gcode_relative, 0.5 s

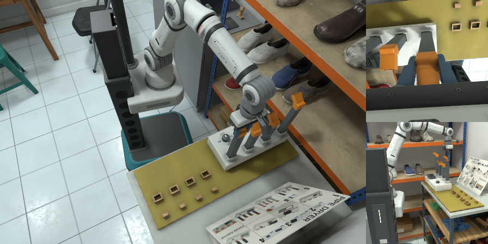R 256 -521 295, 0 -1 -100, -98 -21 0, 35. Base. Camera -71 -888 1044, 15 51 -84, 97 -26 2

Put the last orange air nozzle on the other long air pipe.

G91 G1 X-0.1 Y0.4 Z-1.5 A0.0 B0.0 C0.0 S46.7
